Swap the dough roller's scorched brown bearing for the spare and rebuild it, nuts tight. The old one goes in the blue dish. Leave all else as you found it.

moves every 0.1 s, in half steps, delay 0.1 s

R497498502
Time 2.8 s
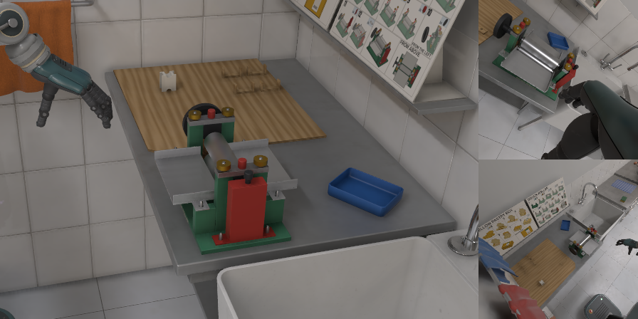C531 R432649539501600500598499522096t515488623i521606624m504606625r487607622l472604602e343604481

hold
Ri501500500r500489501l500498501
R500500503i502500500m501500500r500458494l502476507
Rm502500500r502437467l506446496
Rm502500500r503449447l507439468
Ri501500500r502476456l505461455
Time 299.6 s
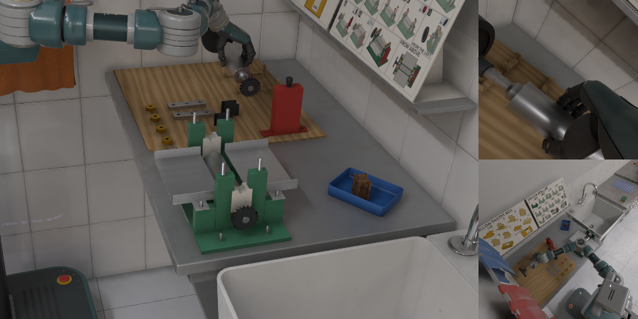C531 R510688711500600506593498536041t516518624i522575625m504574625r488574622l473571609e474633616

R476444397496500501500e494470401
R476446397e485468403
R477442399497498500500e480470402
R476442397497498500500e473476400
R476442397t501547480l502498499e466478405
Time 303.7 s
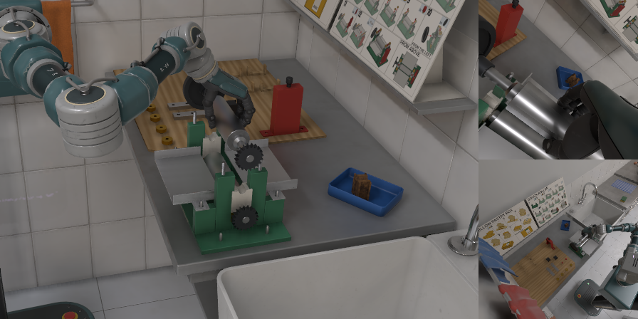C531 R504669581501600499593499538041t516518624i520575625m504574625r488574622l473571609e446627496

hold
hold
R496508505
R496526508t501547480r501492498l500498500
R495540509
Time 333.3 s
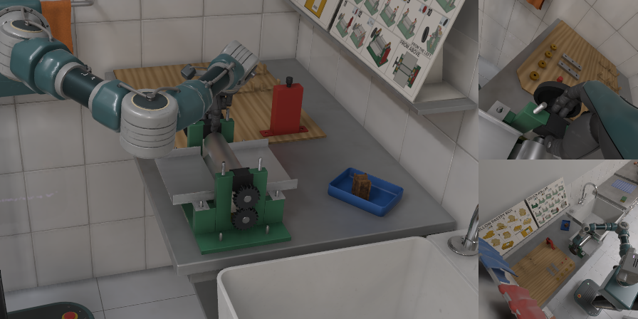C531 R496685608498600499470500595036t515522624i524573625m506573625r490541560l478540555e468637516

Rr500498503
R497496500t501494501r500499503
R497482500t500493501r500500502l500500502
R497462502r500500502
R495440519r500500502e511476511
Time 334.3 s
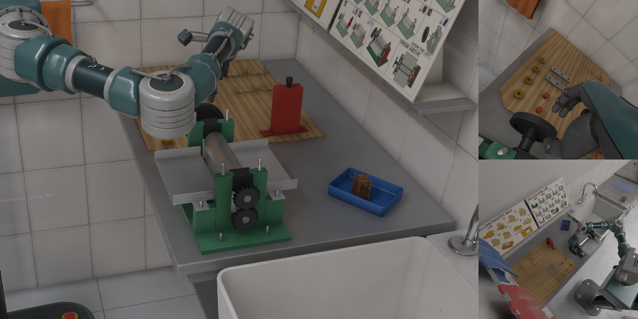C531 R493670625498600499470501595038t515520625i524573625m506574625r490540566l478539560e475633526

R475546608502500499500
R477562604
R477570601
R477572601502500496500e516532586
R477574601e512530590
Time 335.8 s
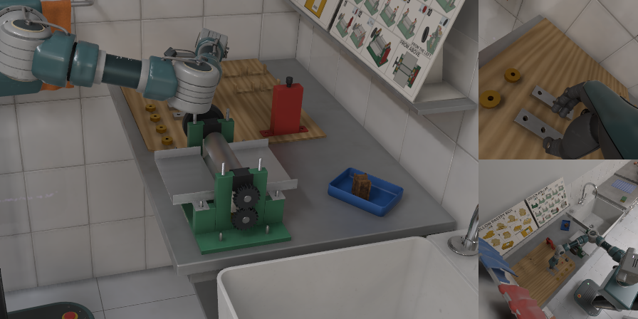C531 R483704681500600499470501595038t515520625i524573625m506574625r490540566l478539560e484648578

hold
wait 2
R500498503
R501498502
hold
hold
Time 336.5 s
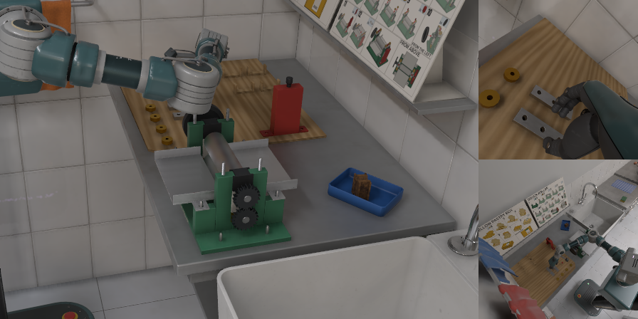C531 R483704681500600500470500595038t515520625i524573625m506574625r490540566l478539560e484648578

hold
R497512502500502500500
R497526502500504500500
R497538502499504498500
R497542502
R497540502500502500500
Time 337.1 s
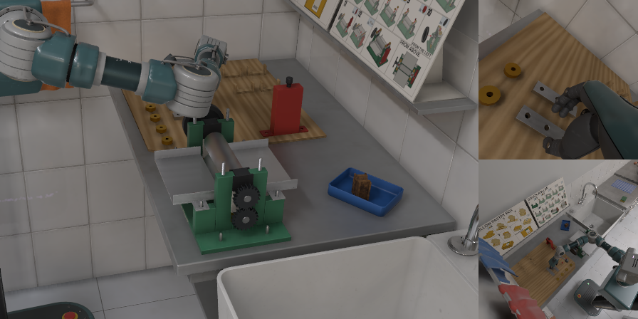C531 R483710681501600499472501596038t515520625i524573625m506574625r490540566l478539560e484650578

R497534502
R497518500
R497506500
hold
Rt500500499
Rt500504499i500498500m500497500
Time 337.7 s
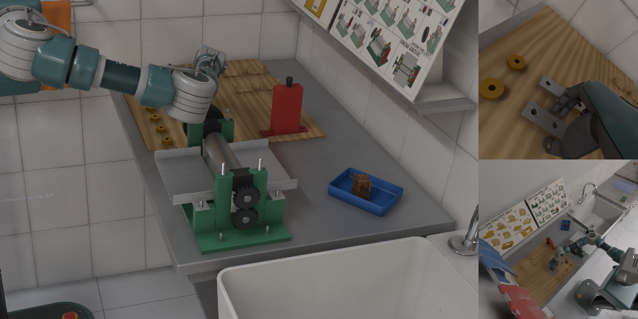C531 R483715682500600500473501596038t515520625i524573625m506574625r490540566l478539560e482654579

Rt500505500i500496500m500495500
Ri500496500m500495500
Rt500503500i500496500m500495500
R497502500t500505500i500496500m500495500
Ri500496500m500495500
Rt500505500i500496500m500495500
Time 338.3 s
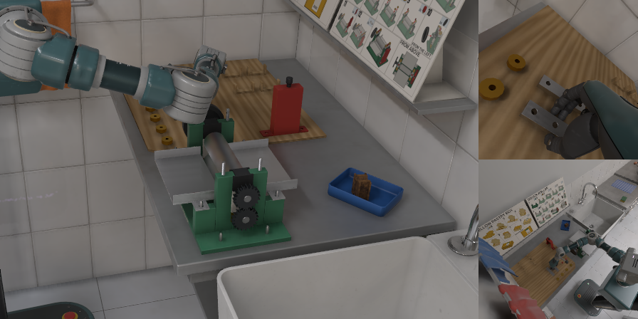C531 R483715681500600500473501596027t515525624i524568625m506567625r490540566l478539560e482654579

Rt500506500i500496500m500500499
Rt500504499i500499500m500498499
Rt500511497i499497499m500495498r500500498l501500498
Rt501516495i499494498m500491497r500500497
Rt501518495i499492498m499491497l501500497
R497500502i499492498m499491497r500500497l501500497
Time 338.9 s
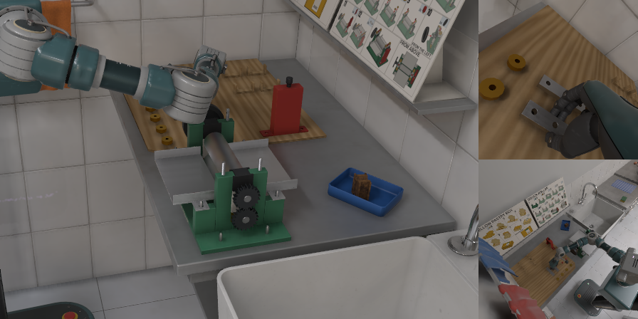C531 R483715681500600499473501596021t515528624i523565625m507565625r490540564l479539558e482654579

R497488502t501518495r500500497e503488500
R498476501r500500497l501500498
R498466501r500500497l500500498
R496468501
R496478501r500501497l500500498
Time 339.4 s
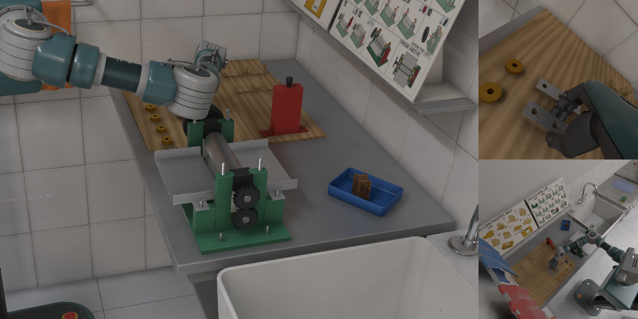C531 R483711682500600500473500596021t515529625i523565625m506564625r490540560l479539554e483651579

hold
R498496501
Rr500501499l500501499
R497496500
R502486486
R505472468r499501499l500501499
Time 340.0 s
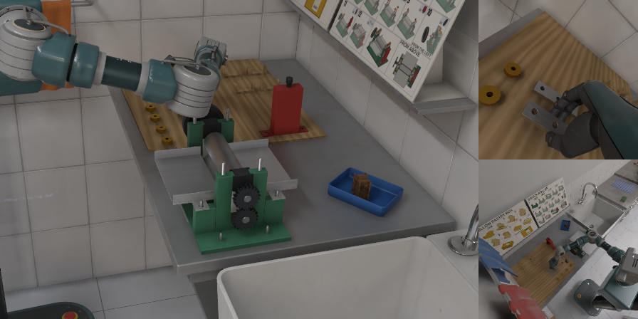C531 R483709681500600500473500596021t515529625i523565625m506564625r490541557l479540552e484650578

R511454443
R514440426
R517432418500498500500e506466419
R518430415e501464420
R518432415e496466420
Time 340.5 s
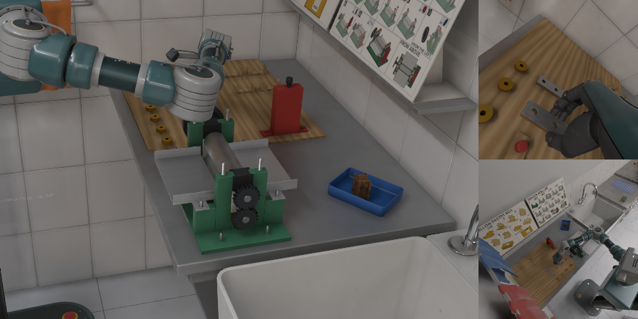C531 R487698667501600500472500596021t515529625i523565625m506564625r490542556l478541551e485644563

R518430415e491464421
R518430415
R519430414
R519430414
R519432414
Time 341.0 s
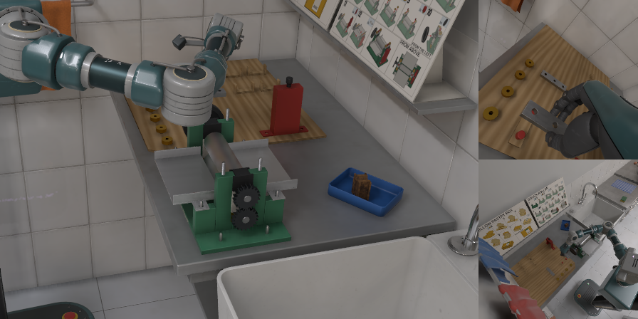C531 R492680644501600500472500596021t515529625i523565625m506564625r490542556l478541551e483636542

R520444408500498500500
R522460402e466486430
R523472396e460486425
R523478396e457490432
R522486394497498500500e455500436
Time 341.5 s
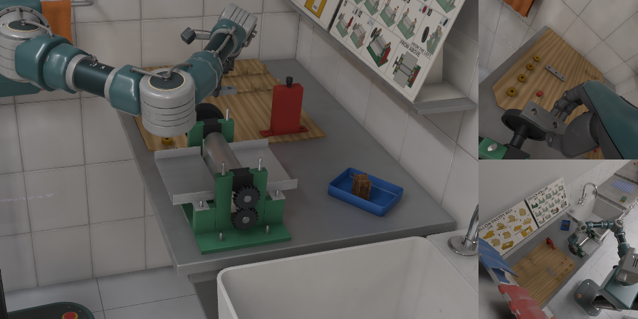C531 R498668620501600501471499596021t515529625i523565625m506564625r490542556l478541551e474631524

R522492394e456500443
R523500393e454496444
R526498394
R523498393
R523496393
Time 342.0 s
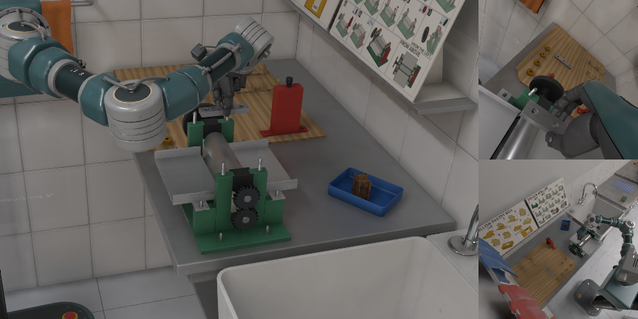C531 R504667592501600500470500595021t515529625i523565625m506564625r490542556l478541551e462631508

R523498393500498500500
R525498395
R523498396
R521498403
R515506428
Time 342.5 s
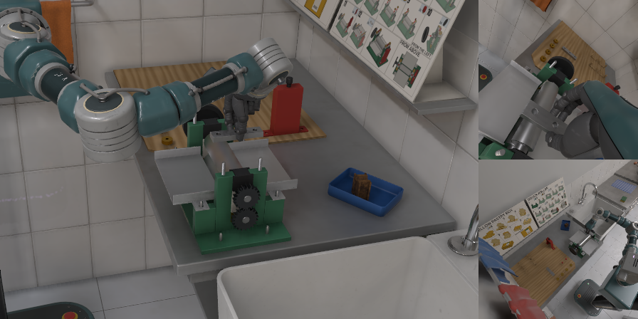C531 R511667564501600501469499595021t515529625i523565625m506564625r490542556l478541551e453631500

R508514458
R501512484
R498504497
R497498502
hold
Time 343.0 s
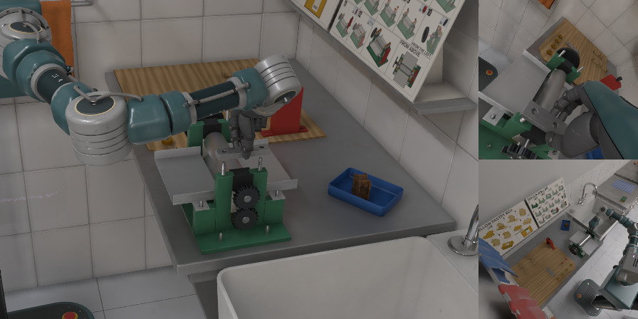C531 R513669553501600501469500595021t515529625i523565625m506564625r490542556l478541551e450631498

hold
hold
R497496502
hold
hold
R497496502
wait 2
R496508501498498501500e504496502
R496520501497496502500e505498504
R497522502
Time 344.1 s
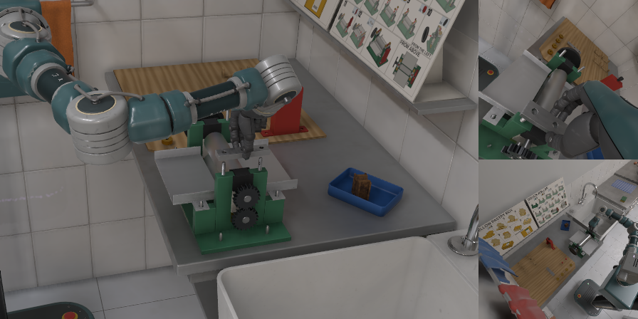C531 R513670553500600500469500595021t515529625i523565625m506564625r490542556l478541551e450631498

R498516501
R497508500t501517495i499491497r500501499l500501499
hold
hold
R497496502
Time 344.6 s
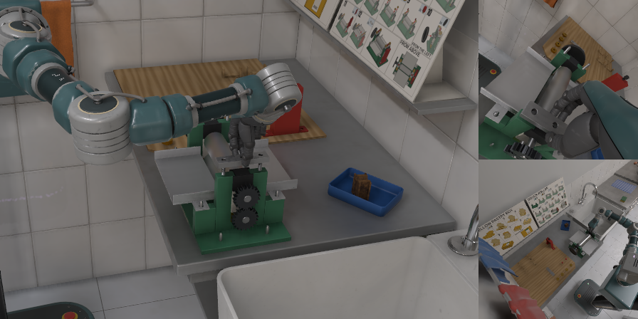C531 R513674553500600499468501595021t515528625i523564625m506564625r490543556l478542551e451631499

hold
hold
hold
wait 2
R497508502
R497520502
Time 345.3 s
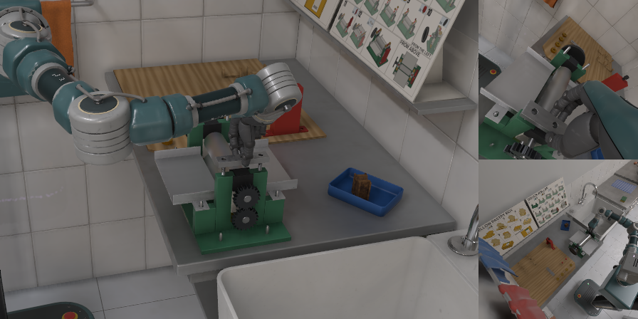C531 R513674553500600499468501595021t515528625i523564625m506564625r490543556l478542550e451631499

R496530501
R497526502
R497516502
R497504502
hold
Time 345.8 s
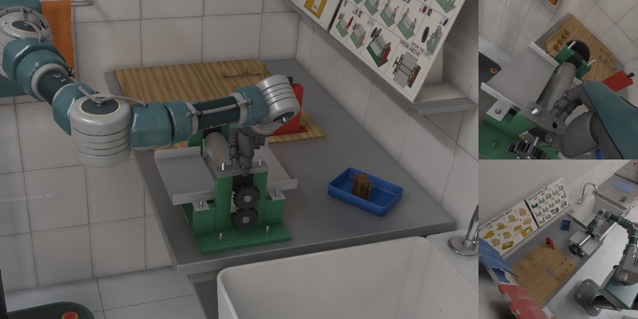C531 R513680553500600499468501595021t515528625i523564625m506564625r490543556l478542550e451632499

hold
Rt500509498i500496499m500496499
Rt501500500i500500501m500499500
Rt500499500i500501500m500501500
Rt500499500i500502500m500502500
Rt500499500i500502500m500503500
Rt500498500i500503500m500503500
Rt500493500i500507500m500507500r500499504l501499503
Rt500494500i500506500l500499503
Rt500496500r500498507l501498505
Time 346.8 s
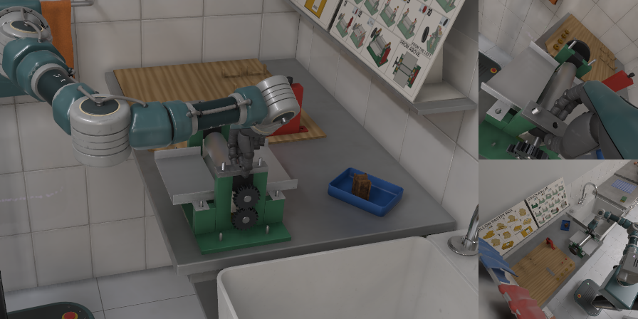C531 R513680553500600499468501595030t515524625i523569625m506569626r490542556l478542551e451632499

Rr500499504l500499503
Rl501498504
Rt500501500r500500502
Rr500500502l501499503
Rr500500502
R497488502r500500502
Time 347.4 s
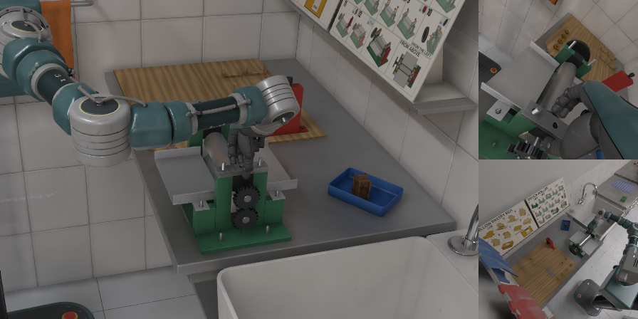C531 R513680553500600499468501595037t515520625i523573626m506573626r490541564l479539558e450632499

R497470502
R494456518
R484454548
R475464582
R471478609
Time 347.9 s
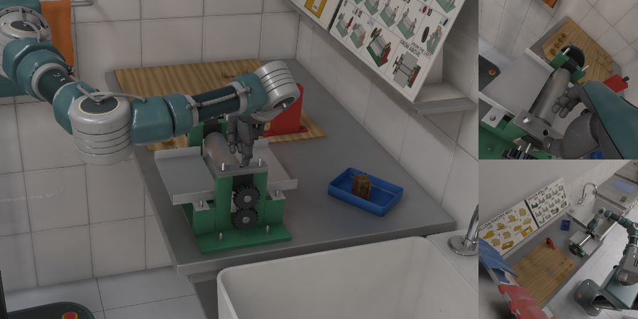C531 R512673557500600499468501595037t515521625i523573626m506573626r490541566l479539559e451631499

R468488621e538498529
R466492625e539500533
R466492625e542502538
R465494624e547502547
R466494623e550502555
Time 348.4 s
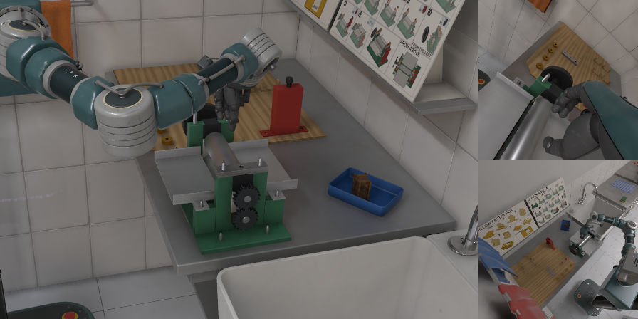C531 R505669587500600499468501595037t515521625i523573626m506573626r490541566l479539559e461631507

R467496624e550500558
R466502625502500499500
R466502625
R466508623
R466518620e542506584
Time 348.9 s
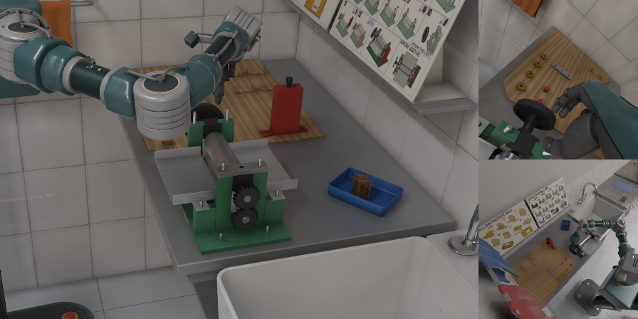C531 R497669619500600499468501595037t515521625i523573626m506573626r490541566l479539559e475632524

R468532616e537506587
R469546613e531514585
R469556610502500499500e525526587
R469558610e520530594
R469558610e515526597
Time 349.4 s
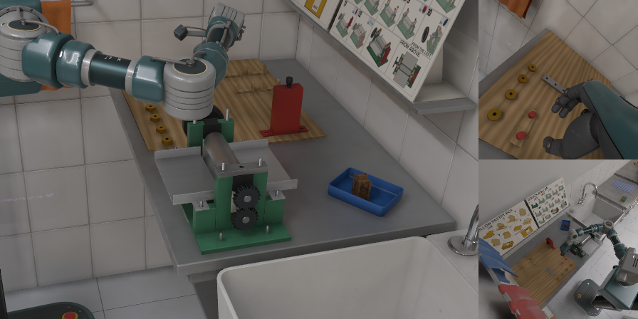C531 R490678649500600499468501595037t515521625i523573626m506573626r490541566l479539559e484634548

R472558610e509526602
R472558610e500530598
R471560609e493532602
R471558606e486532602
R473554602e479530597
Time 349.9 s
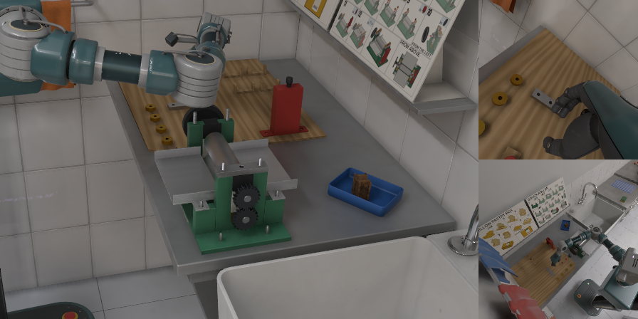C531 R482693677500600499468501595037t515521625i523573626m506573626r490541566l479539559e486641574

R478546588
R482534565
R491522537
R497510515503500498500
hold
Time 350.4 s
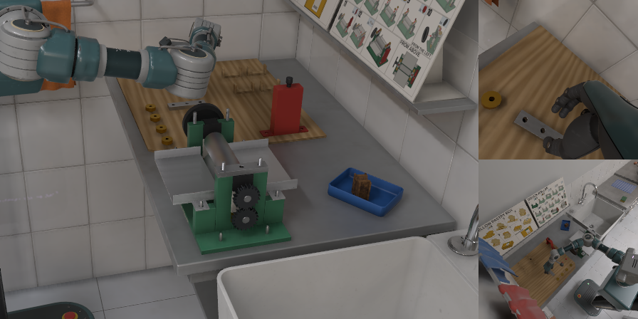C531 R477704697500600499468501595037t515521625i523573626m506573626r490541566l479539559e481647594

hold
hold
hold
R499500498
hold
R499500498
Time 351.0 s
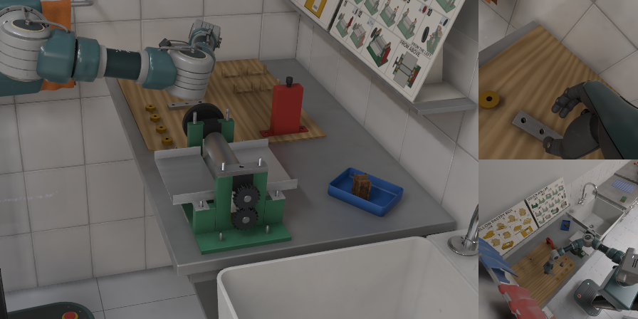C531 R478704697501600500468500595037t515521625i523573626m506573626r490541566l479539559e481648594

hold
hold
R497514500
R499528498
R499538498
R500540500
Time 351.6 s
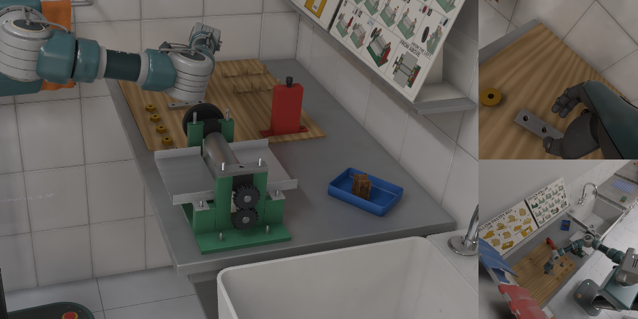C531 R478707697501600500468500595037t515521625i523573626m506573626r490541566l479539559e480649594

R497540500
R497532500
R497518500
R498506501
hold
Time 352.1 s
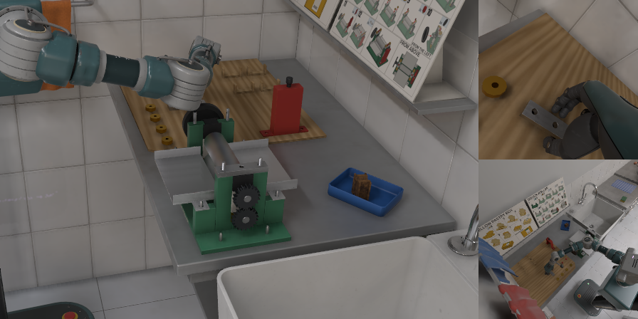C531 R478715697501600500468500595037t515520625i523573626m506573626r490541566l479539559e479654594

hold
Rt499507500i500495500m500494500
R497502500
Ri500494500m500494500
Rt500508499i500494500m500494500
Rt500508499i500494500m500494500
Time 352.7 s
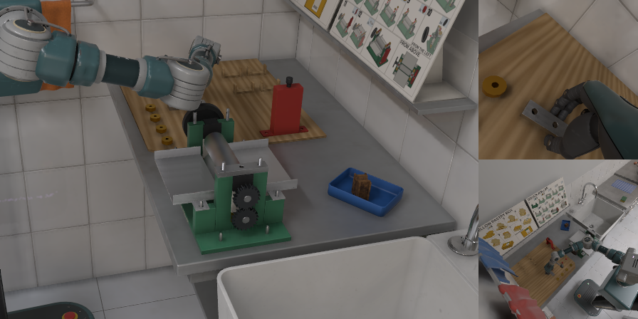C531 R478715697501600500468500595028t515524625i523568626m506567626r490541566l479539559e479654594

Ri500499499m500499499
Ri500498499m500498499
Rt501512497i499495499m500495498r500500498l500501499
Rt502518495i499491498m500491497r500500497l501500497
Rt502518494m500491496
R496496501t502519494i499490497m499490496r500500497l501501497e502492503
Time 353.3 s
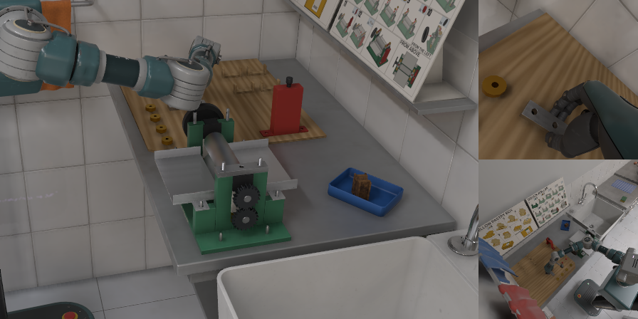C531 R478715697501600500468500595021t515528625i524564626m506564625r490541563l479539557e479654594

R496484501r500500497l501500497
R498472501
R498466501500502500500m500491497r500500497l500500498
R497470500
hold
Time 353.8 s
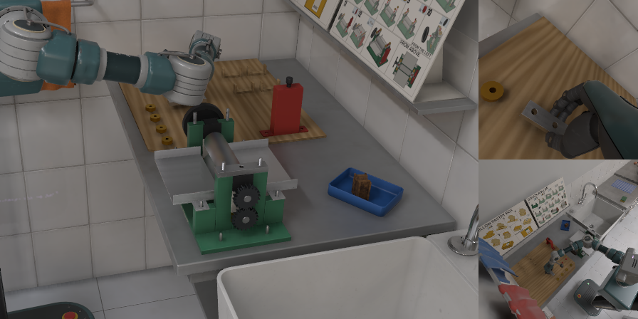C531 R478711697501600500468500595021t515528624i524564625m506564625r490540559l479539554e480651594

Rr500501498l500501498
hold
hold
R499488483r500501499l500501499
R505474464
R512458435
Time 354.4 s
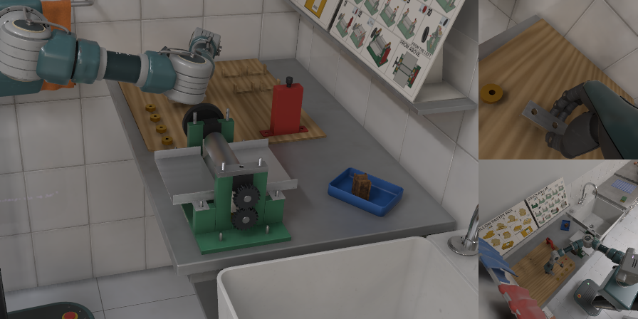C531 R478709696501600500468500595021t515528624i524564625m506564626r490541557l479541551e481650593

R516450417r499501499l500501500e524468420
R519444404
R519442404
R516440404
R518440405
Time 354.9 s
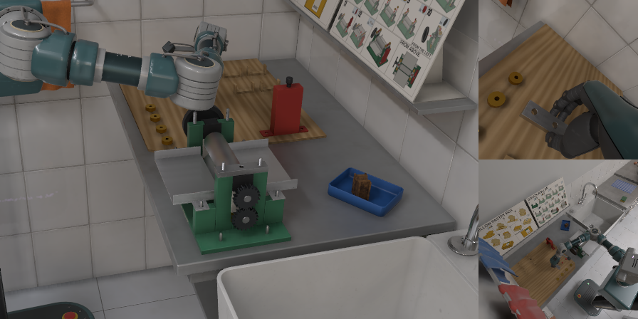C531 R483697675501600500469500595021t515528624i524564625m506564626r490543556l478542551e486643572

R518440405
R519442404499502498500e490470409
R518442402e484470408
R518440405e480470412
R518442405e476476420
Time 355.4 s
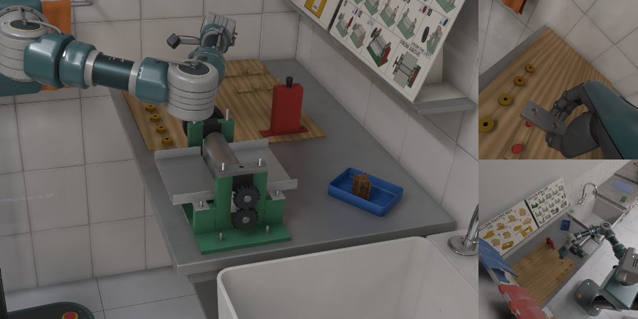C531 R488682650502600501469500595021t515528624i524564625m506564626r490543556l478542551e484636547

R519442404e470480419
R520452401498500501500e465486419
R520462398e459488418
R520474396e457490425
R518480400500502500500
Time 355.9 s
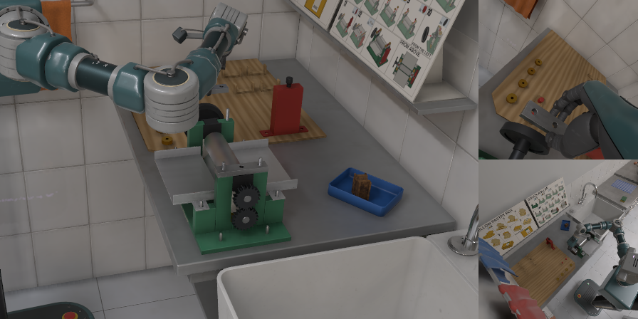C531 R493670625502600501470500595021t515528624i524564625m506564626r490543556l478542551e476631526

R514494426
R507508457
R502510483
hold
hold
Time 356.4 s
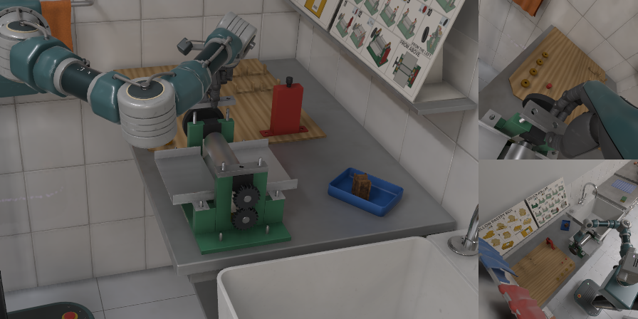C531 R496669608502600501471500596021t515528624i524564625m506564626r490543556l478542551e468631514

hold
hold
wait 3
R497508502498498501500
R497518502
R497522502
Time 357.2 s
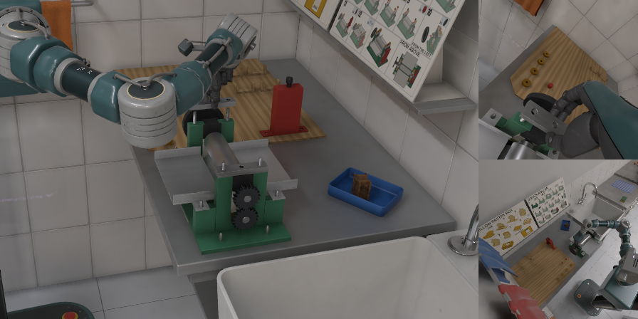C531 R496670608501600500470500595021t515528624i524564625m506564626r490543556l478542551e468631515

R497518502
hold
hold
hold
R497510500
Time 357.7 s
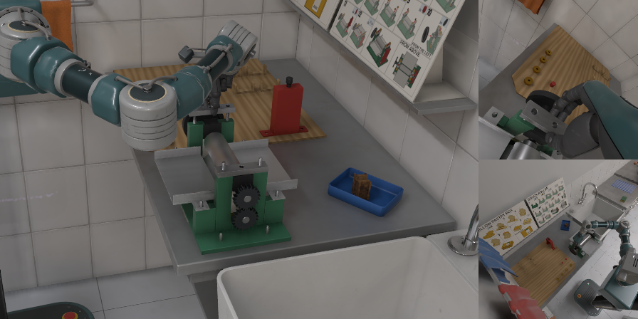C531 R496674608501600500470500595021t515528624i524564625m506564626r490543556l478542551e468633515

R497522500
R497530500
R497528502
R497518502
hold
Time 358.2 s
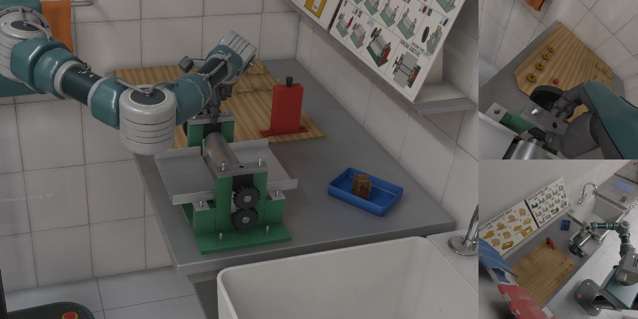C531 R496680608501600500470500595021t515528624i524564625m506564626r490543556l478542551e468635515

hold
Rt501514496i499493498m500493497
Rt500505499i500498499m500497499
Rt500499500i500501500m500501500
Rt500499500i500502500m500502500
Rt500499500i500502500m500502500
Rt500498500i500502500m500502500
Rt500495500i500505500m500506500r500499501l500499501
Rt500493500i500507500m500507500r500497503l500500503
